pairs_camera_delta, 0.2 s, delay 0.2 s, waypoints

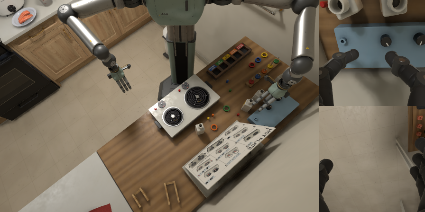R -245 -159 1226, 13 39 91, 51 76 -40, 115, tips 0 -67 145, 23 66 147, 0 66 147, -23 66 147. L 631 -42 1054, 11 41 91, 85 -51 13, 37, tips 0 28 145, 23 -103 129, 0 -26 147, -23 -103 129. Base. Camera 1204, -13 -39 -91

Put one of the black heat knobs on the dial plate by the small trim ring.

R: position x=+0 y=+0 z=+0 rotation rx=-0.2 ry=-0.3 rz=-0.7 grip=+1 thumb thumb_x=+0 thumb_y=+0 thumb_z=+0 index index_x=+0 index_y=-1 index_z=+0 middle middle_x=+0 middle_y=+1 middle_z=+0 ring ring_x=+0 ring_y=-1 ring_z=+0 | L: position x=+54 y=+26 z=+55 rotation rx=-0.4 ry=-1.9 rz=-6.6 grip=+1 thumb thumb_x=+0 thumb_y=+0 thumb_z=+0 index index_x=+0 index_y=+0 index_z=+0 middle middle_x=+0 middle_y=+1 middle_z=+0 ring ring_x=+0 ring_y=+1 ring_z=+0 | base forward=+0 left=+0 turn_left=+0.0
